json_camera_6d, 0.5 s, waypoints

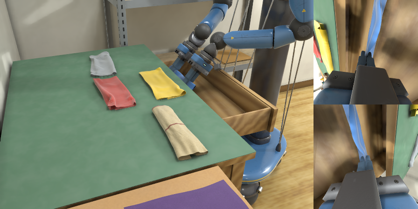R 80 -165 1397, -60 78 19, -72 -42 -55, 3. L 131 -96 1278, -59 78 20, 73 41 55, 6. Base. Camera 1312, -2 -86 -50
{"right": {"position": [0.080, -0.165, 1.397], "rotation": [0.349, 0.469, -0.812, -0.724, -0.415, -0.551], "gripper": 0.003}, "left": {"position": [0.131, -0.096, 1.278], "rotation": [-0.345, -0.471, 0.812, 0.727, 0.412, 0.549], "gripper": 0.006}, "base": [0.000, 0.000, 0.000]}

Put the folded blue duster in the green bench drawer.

{"right": {"position": [0.110, -0.145, 1.422], "rotation": [0.347, 0.469, -0.812, -0.808, -0.289, -0.513], "gripper": 0.000}, "left": {"position": [0.162, -0.077, 1.302], "rotation": [-0.345, -0.472, 0.812, 0.811, 0.285, 0.510], "gripper": 0.006}, "base": [0.000, 0.000, 0.000]}
